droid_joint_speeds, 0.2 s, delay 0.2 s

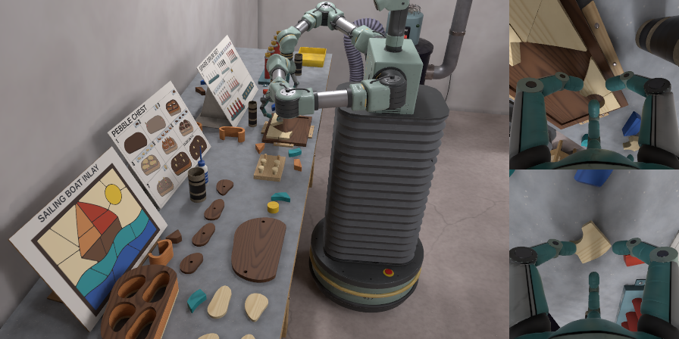R joints 110 53 -115 115 -110 92 -111, 444 -276 44, 0 0 -100, 80 -60 0, 57, tips 0 -36 138, 32 18 138, -32 18 138. L joints 85 14 -83 99 -136 120 39, 464 5 33, 1 1 -100, 100 -8 1, 36, tips 0 26 132, 22 -12 132, -22 -13 132. Torso joints 326. Base. Camera 347 1820 981, 10 -83 -55, -99 -11 0

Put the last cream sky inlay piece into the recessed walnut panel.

[-0.13, 0.00, -0.01, 0.01, -0.08, -0.10, 0.12, 0.60, 0.000, 0.000, 0.000, 0.000, 0.000, 0.000, 0.000, 0.000, 0.000, 0.34, 0.08, 0.22, 0.06, 0.15, 0.39, -0.20, 0.75, 0.000, 0.000, 0.000, 0.000, 0.000, 0.000, 0.000, 0.000, 0.000, 0.004, 0.000, 0.000, 0.00]
